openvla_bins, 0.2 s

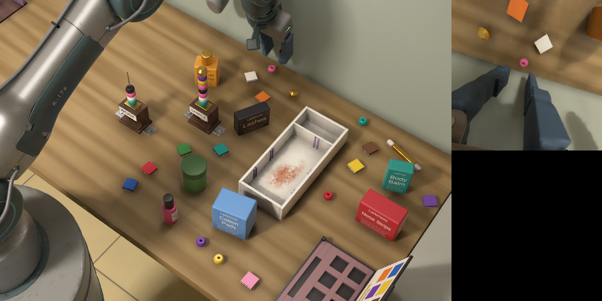R 100 -230 1551, 17 39 91, -81 -47 35, 32. Base. Camera 1176, 0 -59 -81

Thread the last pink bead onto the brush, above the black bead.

128 132 133 129 128 128 90 128 128 128
